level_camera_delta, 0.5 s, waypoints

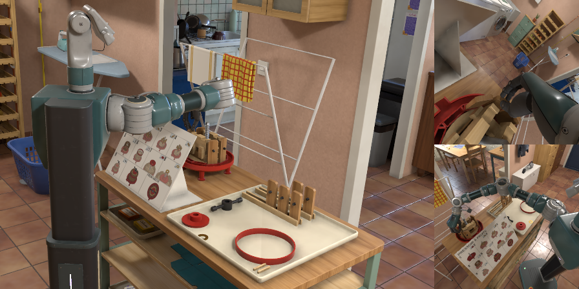R -72 726 2164, -3 100 4, -80 -5 60, 3, tips 15 38 124, 24 56 125, 6 56 124, -10 43 56, -22 42 51. Base. Camera 903, 2 35 94, 100 -5 0

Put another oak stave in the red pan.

R501504500500500500497t501509497i499495498m499495498r500499500l501500500 B500500500
